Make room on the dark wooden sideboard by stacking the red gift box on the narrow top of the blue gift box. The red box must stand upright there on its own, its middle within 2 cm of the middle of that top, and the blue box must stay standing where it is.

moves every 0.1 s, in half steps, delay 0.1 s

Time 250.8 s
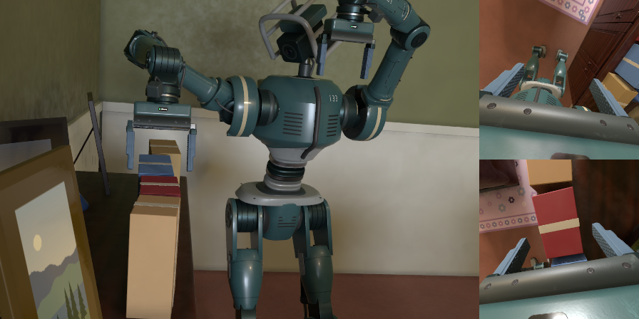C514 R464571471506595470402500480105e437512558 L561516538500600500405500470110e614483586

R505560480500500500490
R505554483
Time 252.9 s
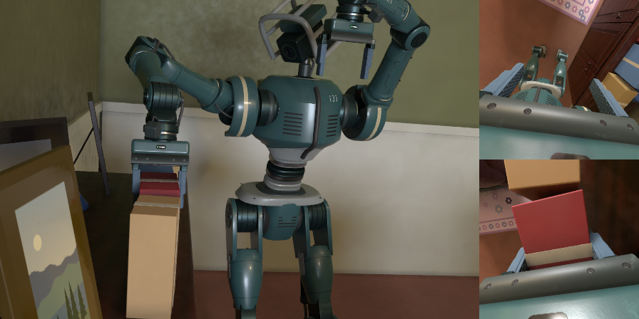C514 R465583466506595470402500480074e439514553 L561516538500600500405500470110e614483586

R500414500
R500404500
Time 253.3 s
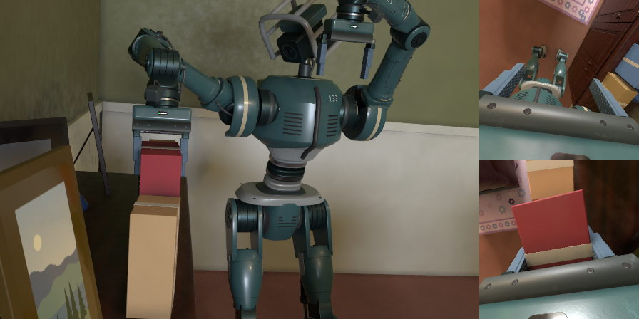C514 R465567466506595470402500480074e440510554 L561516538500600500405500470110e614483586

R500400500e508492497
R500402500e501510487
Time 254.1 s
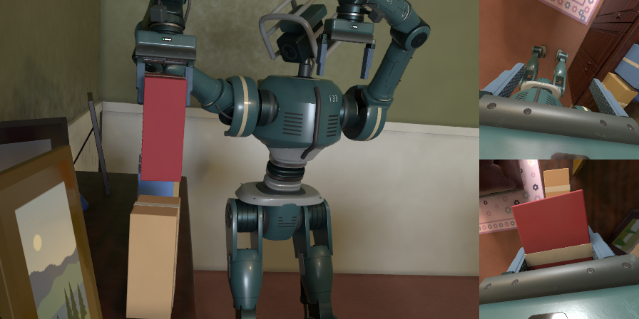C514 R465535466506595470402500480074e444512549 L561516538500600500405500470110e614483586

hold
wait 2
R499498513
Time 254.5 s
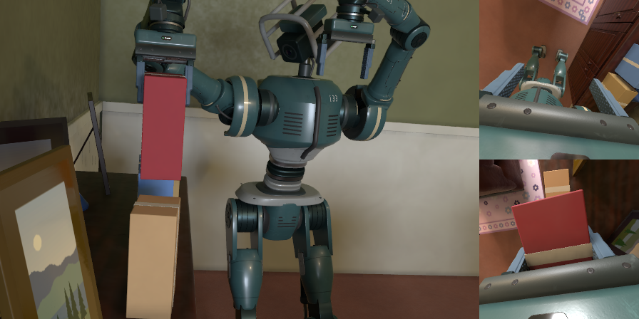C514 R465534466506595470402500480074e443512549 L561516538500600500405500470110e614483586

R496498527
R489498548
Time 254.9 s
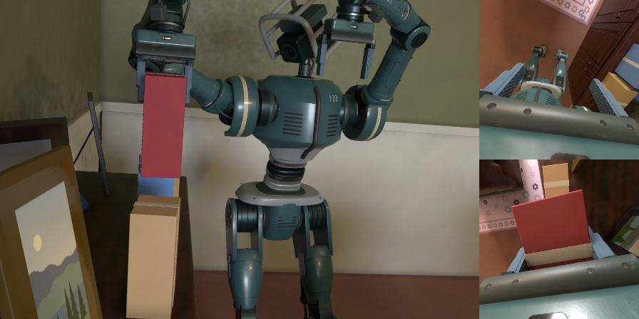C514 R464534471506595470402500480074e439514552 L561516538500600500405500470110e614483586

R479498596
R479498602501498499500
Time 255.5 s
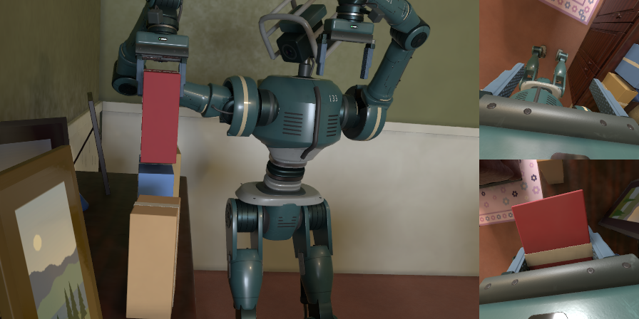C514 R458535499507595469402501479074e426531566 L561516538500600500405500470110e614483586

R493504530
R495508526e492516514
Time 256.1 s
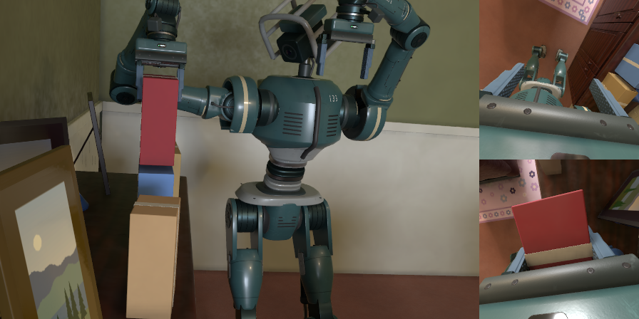C514 R456539506506595470402500479074e423538569 L561516538500600500405500470110e614483586

R501508501
R500504500
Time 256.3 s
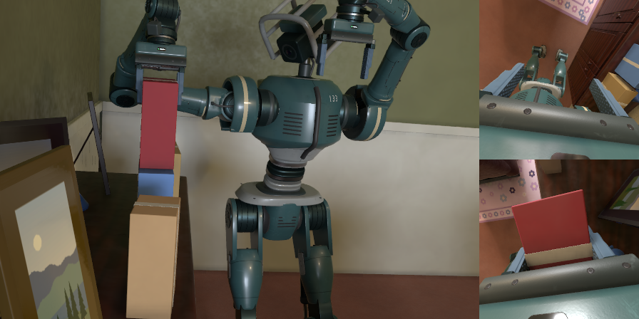C514 R457540506506595470402500479074e423539569 L561516538500600500405500470110e614483586

hold
hold
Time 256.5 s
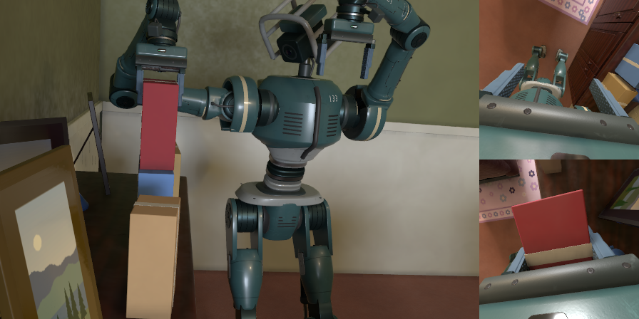C514 R457541506506595470402500479074e423539569 L561516538500600500405500470110e614483586

R500502500500500500516
hold
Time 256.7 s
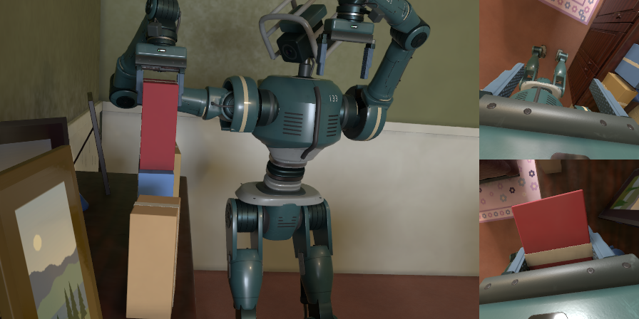C514 R457541506506595470402500479074e423539569 L561516538500600500405500470110e614483586

hold
hold
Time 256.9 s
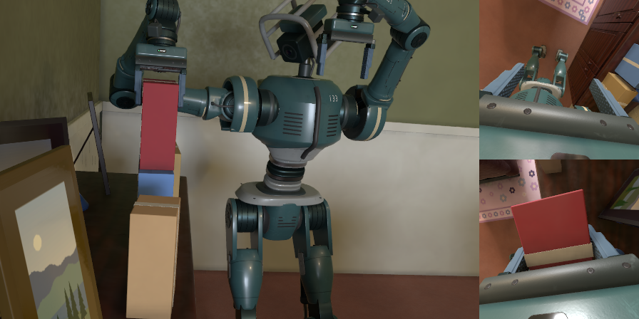C514 R457541506506595470402500479085e423539569 L561516538500600500405500470110e614483586

R500500500500500500520
R500492503
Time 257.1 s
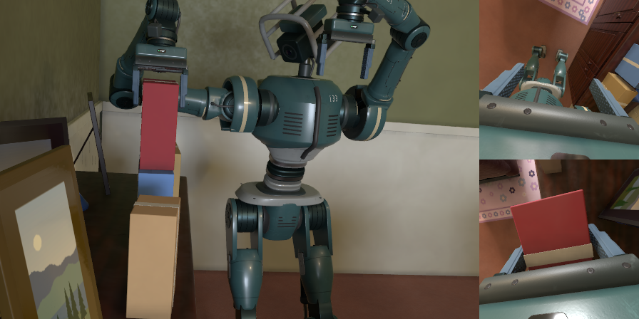C514 R457541506506595470402500479090e423539569 L561516538500600500405500470110e614483586

R499480507e499480510
R496458513e500458517
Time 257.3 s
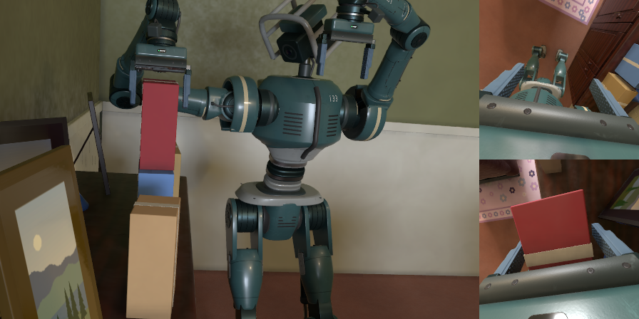C514 R456540506506595470402500479110e423537570 L561516538500600500405500470110e614483586

R495438520e503442523
R496426527e507430527
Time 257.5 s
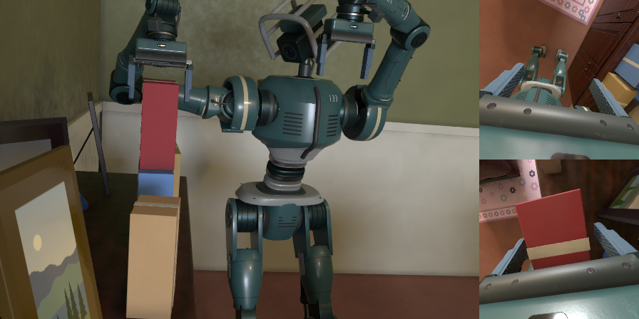C514 R456535508506595470402500479110e423531572 L561516538500600500405500470110e614483586

R500418531e512424534
R516430544e512432539
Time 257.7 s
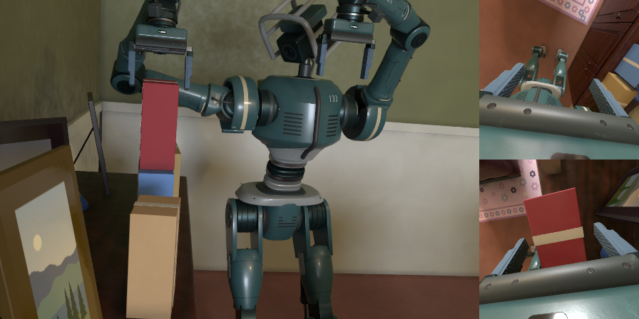C514 R456526511506595470402500479110e424523575 L561516538500600500405500470110e614483586

R535450559e509450539
R546470564e506466540
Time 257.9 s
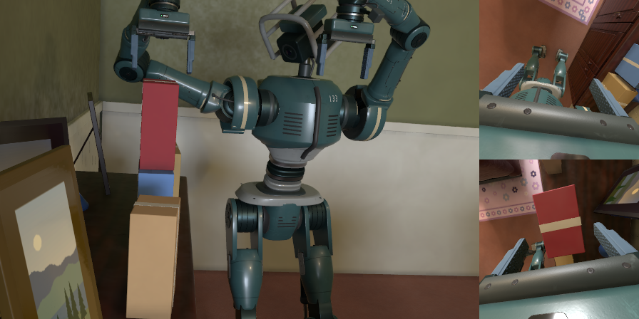C514 R457520514506595470402500479110e425520578 L561516538500600500405500470110e614483586

R547484560e506470542
R539492546e506474537
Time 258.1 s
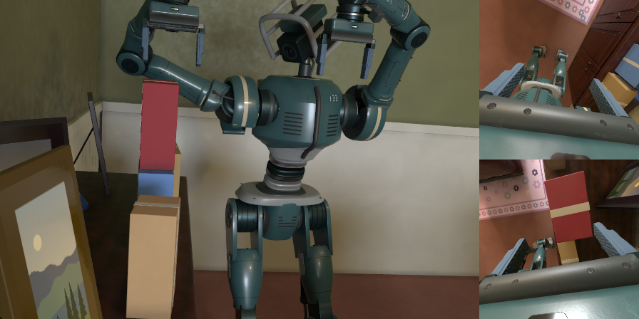C514 R462517521506595470402500479110e426516582 L561516538500600500405500470110e614483586

R526494531e505482527
R513498515e503490514
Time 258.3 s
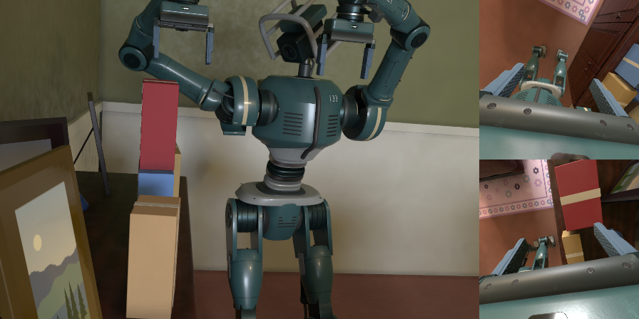C514 R466516527506595470402500479110e426513586 L561516538500600500405500470110e614483586

hold
hold
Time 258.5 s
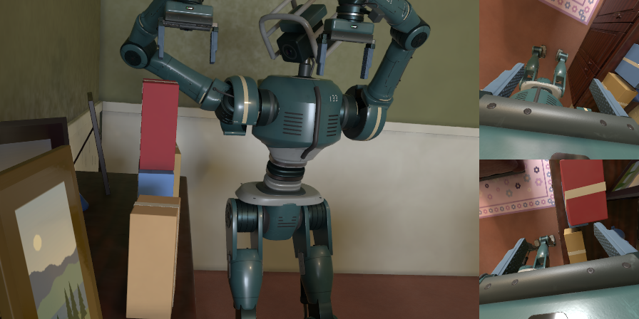C514 R468515529506595470402500479110e427512588 L561516538500600500405500470110e614483586

hold
hold
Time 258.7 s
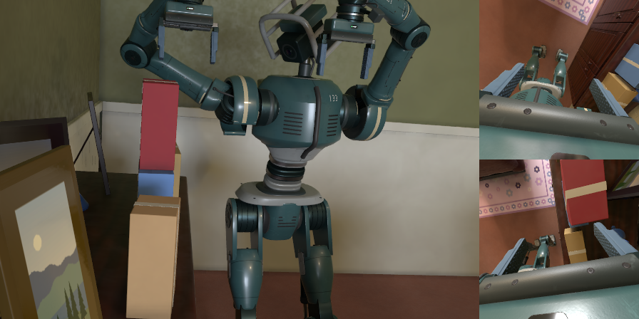C514 R468515529506595470402500479110e427512588 L561516538500600500405500470110e614482586

hold
hold
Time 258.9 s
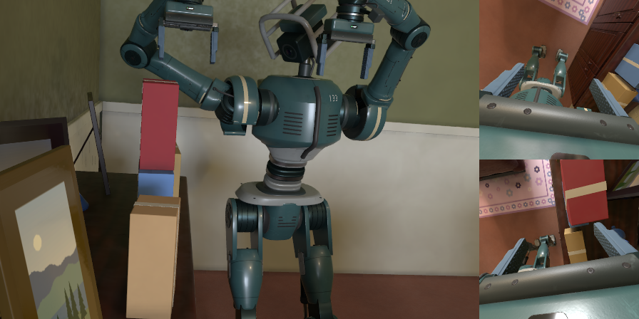C514 R468515529506595470402500479110e427512588 L561516538500600500405500470110e614482586

hold
hold
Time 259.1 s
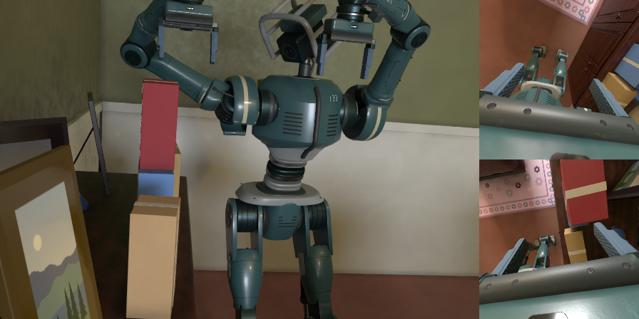C514 R468515529506595470402500479110e427512588 L561516538500600500405500470110e614482586

hold
hold
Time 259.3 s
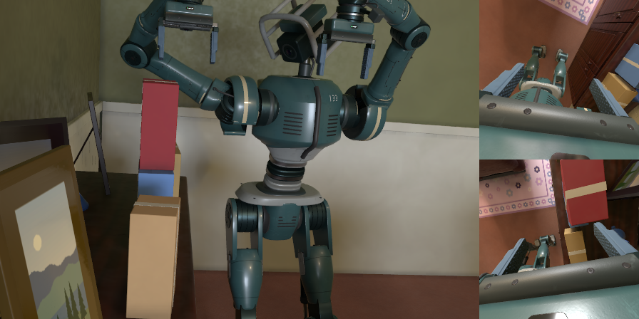C514 R468515529506595470402500479110e427512588 L561516538500600500405500470110e614482586

done
